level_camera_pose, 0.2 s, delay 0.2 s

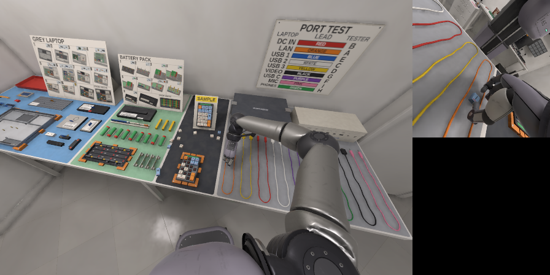R 116 602 327, 0 100 0, -33 0 -94, 15, tips 14 20 91, 14 58 91, 6 37 62, -8 34 55. Base. Head -8 52. Camera 612, 0 79 61, 100 0 0
R529650332500600500467500406015t500500500i500500500m500500500r500500500 B500500500 E500500

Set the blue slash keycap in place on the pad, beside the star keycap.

R529652332500600500465500406009t500503499i500495500
